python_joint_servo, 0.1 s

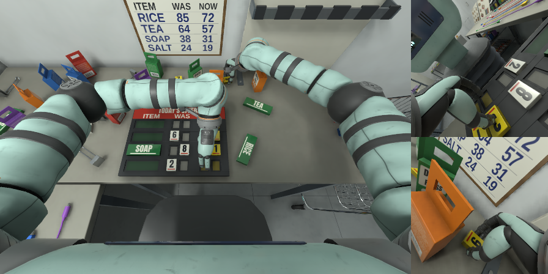R joints 74 35 -65 64 74 -55 52, 671 -97 15, -3 12 -99, 97 24 0, 24, tips 13 19 105, 18 56 105, 3 56 106. L joints 77 26 -74 98 148 -111 -59, 308 2 37, -5 0 -100, 100 -2 -5, 44, tips 13 -10 104, 18 -67 105, 3 -67 105. Torso joints 221. Base. Head 0 54. Camera 143 -1 503, 45 0 -89, 0 -100 0
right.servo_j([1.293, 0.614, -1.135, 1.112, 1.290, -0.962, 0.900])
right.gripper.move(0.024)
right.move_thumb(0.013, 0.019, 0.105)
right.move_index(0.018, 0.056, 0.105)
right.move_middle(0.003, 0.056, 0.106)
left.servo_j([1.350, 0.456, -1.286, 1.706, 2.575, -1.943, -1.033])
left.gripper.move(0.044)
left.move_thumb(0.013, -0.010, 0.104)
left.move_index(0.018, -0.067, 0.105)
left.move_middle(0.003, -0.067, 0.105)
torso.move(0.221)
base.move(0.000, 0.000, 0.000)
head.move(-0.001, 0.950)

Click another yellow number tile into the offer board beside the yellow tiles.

right.servo_j([1.294, 0.610, -1.134, 1.102, 1.294, -0.959, 0.893])
right.gripper.move(0.010)
right.move_thumb(0.015, 0.042, 0.098)
right.move_index(0.017, 0.041, 0.100)
right.move_middle(0.004, 0.047, 0.102)
left.servo_j([1.327, 0.445, -1.294, 1.684, 2.552, -1.943, -1.052])
